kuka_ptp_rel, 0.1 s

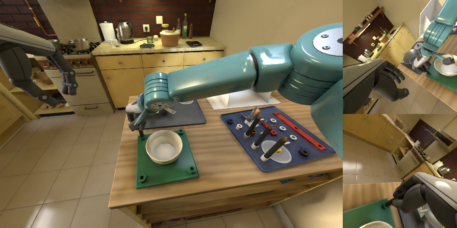R joints 119 2 -109 94 76 -43 54, 483 134 956, 2 3 -100, 64 76 4, 6, tips 16 34 124, 25 54 125, 7 57 125. L joints 133 65 -72 131 100 -98 60, 383 238 1163, 0 0 -100, -99 14 0, 25, tips 15 -27 124, 23 -66 126, 6 -67 125. Torso joints 240. Base. Camera 180 3 1300, 74 2 -67, 3 -100 0

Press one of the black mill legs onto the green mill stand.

R: GRIP(0.0)
R: SET_thumb({thumb_x 0.1, thumb_y -7.1, thumb_z 2.1})
R: SET_index({index_x 0.9, index_y 4.3, index_z 1.2})
R: SET_middle({middle_x 0.0, middle_y 5.0, middle_z 1.1})
L: GRIP(25.2)
